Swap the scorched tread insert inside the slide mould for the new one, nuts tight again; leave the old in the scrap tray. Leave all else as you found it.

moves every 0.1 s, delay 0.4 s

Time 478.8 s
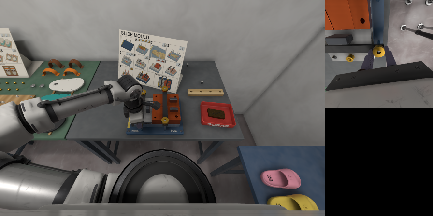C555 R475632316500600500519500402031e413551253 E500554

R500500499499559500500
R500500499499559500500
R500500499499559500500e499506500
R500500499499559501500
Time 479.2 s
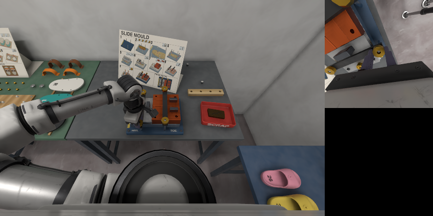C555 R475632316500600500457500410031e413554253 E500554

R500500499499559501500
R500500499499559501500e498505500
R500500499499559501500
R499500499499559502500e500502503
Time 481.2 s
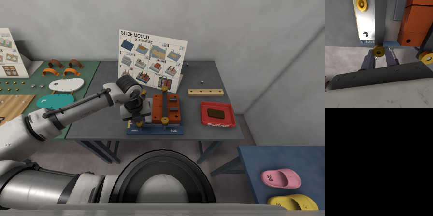C555 R475632316501600500600499504031e410565252 E500554

hold
R500500500500496500500
R500500500501476500500
R500500501501455500500e501497501
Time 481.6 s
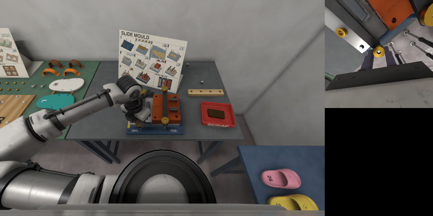C555 R475633316500600500583499445038e410566252 E500554

R500500500500444500500
R500500500500442500500e500494500
R500500500501441500500
R500500500501441500500e500495499
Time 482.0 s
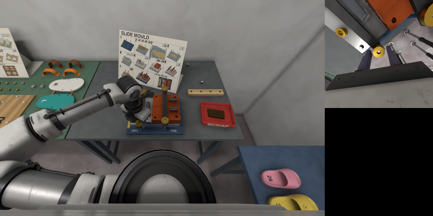C555 R475633316500600500593500464043e410565252 E500554

R500500500500441499500
R500500500500441499500e500495499
R500500500500441500500
R500500500500441500500e501494501
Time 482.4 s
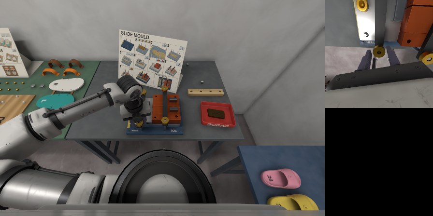C555 R475632316500600500589500545043e411563252 E500554

R500500500500441500500
R500500500500441500500e500496500
R500500500501441500500
R500500500501441500500e501494500
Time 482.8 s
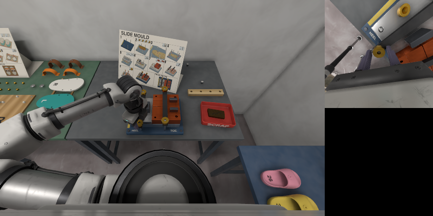C555 R475633316500600500526500597043e411562252 E500554

R500500500500441500500
R500500500500442499500e502493501
R500500500500442499500
R500500500501441500500
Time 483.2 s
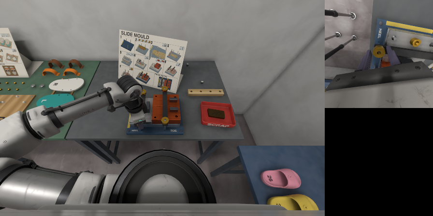C555 R475633316500600500444500583043e411560252 E500554

R500500500501441500500e502493501
R500500500500441500500
R500500500500441499500e502492501
R500500500500441499500
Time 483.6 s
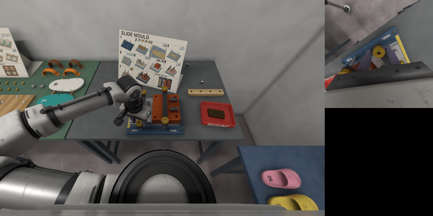C555 R475633316500600500401500514043e412558252 E500554

R500500500500441500500
R500500500500441500500e502492501
R500500500501441500500
R500499500501445500460
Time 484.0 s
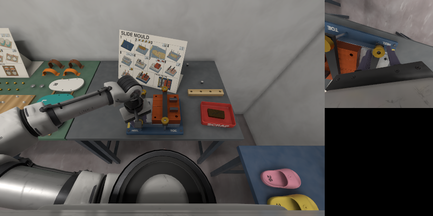C555 R475633316500600500424500435043e412555253 E500554

R500499500501465500460
R500500500500486500460
R500500500500498500460e501497500
Re501497500
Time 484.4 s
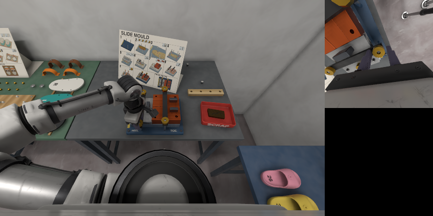C555 R475633316500600500498500400043e413552253 E500554

hold
hold
hold
R500501500500524500500
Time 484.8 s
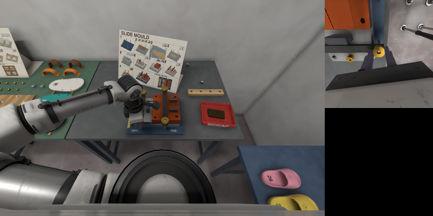C555 R475632316500600500520500402031e413551253 E500554

R500501500499547500500e498506500
R500501500499558500500
R500501499499559500500
R500501499499559500500e499506500
R500501499499559501500
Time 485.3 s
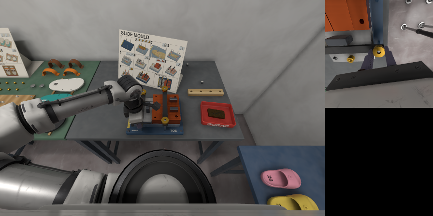C555 R475632316500600500498500400031e413553253 E500554

R500501499499559501500
R500501499499559501500e499505501
R500501499499559501500
R500501499499559501500
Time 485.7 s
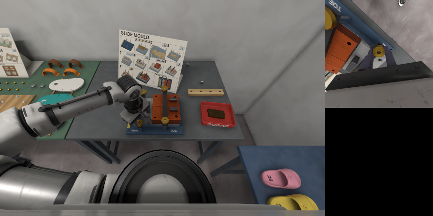C555 R475632316500600501424501435031e412556252 E500554

R499501499499559502500e499504502
R499501499499559502500
R499501499500558502500e500500501
R499501499500558502500
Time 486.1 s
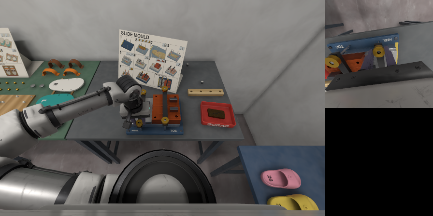C555 R475632316501600501401501514031e411559252 E500554

R499501499500559502500
R499501499500559501500e499503499
R499501499500559501500
R499501499500559501500
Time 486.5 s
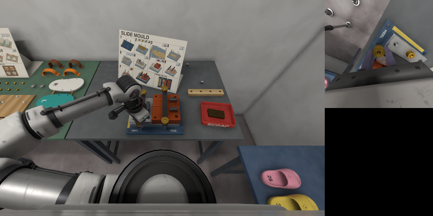C555 R475633316501600500445501583031e411560252 E500554

R499501500500559501500e499504500
R499501500500559501500
R499501500500559501500
R499501500500559501500e500502500
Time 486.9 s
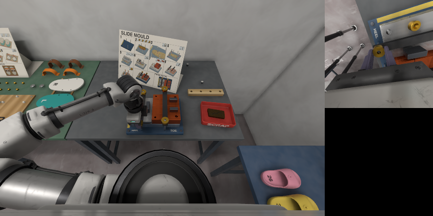C555 R475633316501600500526500597031e411563252 E500554

R499501500500559501500
R499501500500559501500e499501499
R499501500500559501500
R500501500500555501512
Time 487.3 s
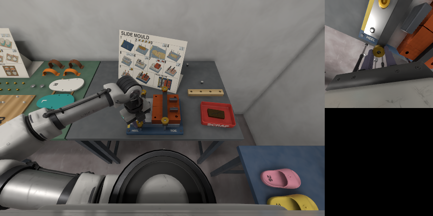C555 R475633316501600500584500554031e411564252 E500554

R500501500500535501500
R500501500500514501500
Re500496501
R500500500501496500500
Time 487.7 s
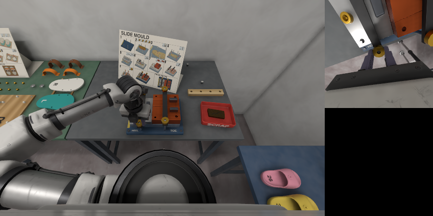C555 R475633316501600500593499463031e410566252 E500554

R500500500501476500500
R500500500500455500500e500496500
R500500500500444500500
R499499500500441500500
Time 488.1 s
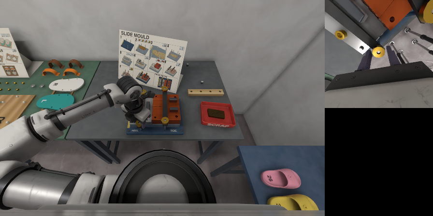C555 R475633316500600500583500444043e410566252 E500554

R500499500500441500500e500495500
R500500500500441500500
R500500500501441500500
R500500500501441500500e500496499
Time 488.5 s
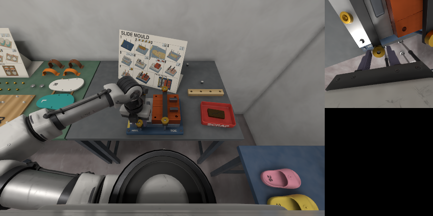C555 R475633316500600500600500504043e411565252 E500554

R500500500501441500500
R500500500500441500500e501495502
R500500500500441499500
R500500500500441499500e501494500
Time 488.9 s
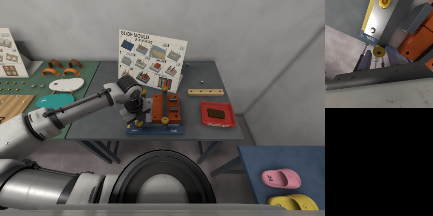C555 R475633316500600500563500578043e411563252 E500554

R500500500501441500500
R500500500500442500500e502493502
R501500500500442500500
R500500501500441500500
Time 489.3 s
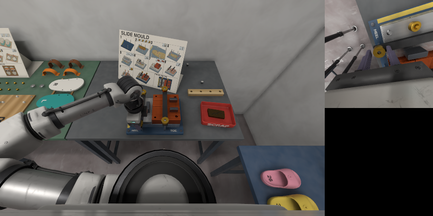C555 R475633316500600500484500599043e411561252 E500554

R500500500501441500500e501495500
R500500500501441500500
R500500500501441500500e501493500
R500500500500441499500
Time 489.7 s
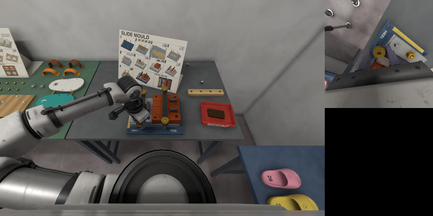C555 R475633316500600500416500554043e411559253 E500554

R500500500500441499500e502493501
R500500500500441499500
R500500500501441500500e502492500
R500500500501441500500
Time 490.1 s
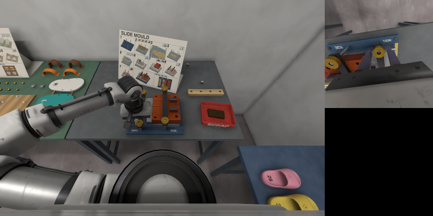C555 R475633316499600500404500472043e412557253 E500554

R500500500500442500500e501492500
R500500500500445499460
R500500500500465500460
R500500500500486500460
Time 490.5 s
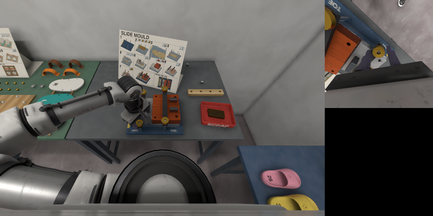C555 R475633316500600500458500409043e412554253 E500554

hold
R500500500500500500468
hold
hold
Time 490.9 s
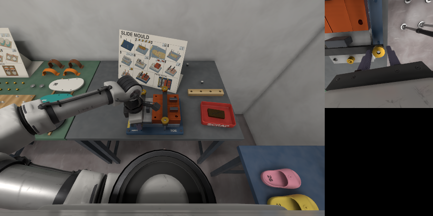C555 R475633316500600500518500402039e413552253 E500554

hold
R500500500500524500500e499501499
R500500500500547500500
R500500500500558500500
R500500499500559500500e499505498
